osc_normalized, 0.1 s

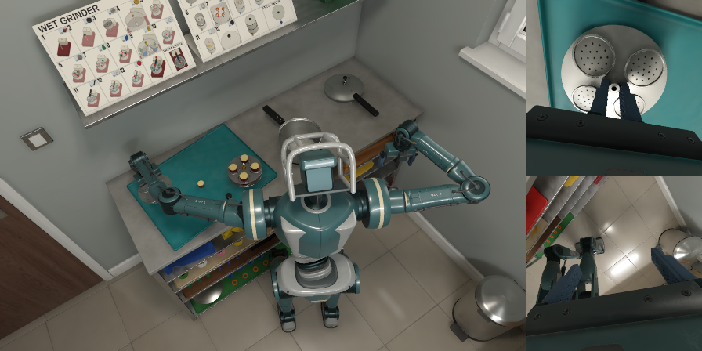R 275 -367 194, 0 0 -100, 0 -100 0, 110. L 393 691 24, 0 0 -100, 58 -81 0, 18. Base. Camera -614 140 1498, 57 2 -82, -7 -100 -7

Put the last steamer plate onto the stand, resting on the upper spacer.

[0.000, 0.000, 0.000, 0.000, 0.000, 0.000, -1.00, 0.003, -0.014, 0.039, 0.000, 0.000, 0.000, 0.79, 0.000, 0.000, 0.000]
